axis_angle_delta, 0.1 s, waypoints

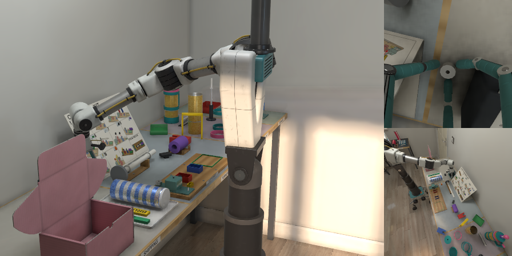R 707 -275 15, 8 -10 -99, 39 92 -6, 31, tips 0 -22 200, 19 11 199, -19 11 200. Base. Camera -334 1516 869, 30 -91 -30, -95 -32 0

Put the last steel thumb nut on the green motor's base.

position: 0.0 0.0 0.1; gripper: 2.6; thumb: 0.0 0.6 0.0; index: -0.3 -0.2 0.1; middle: 0.4 -0.3 0.0
base: 0.0 0.0 0.0
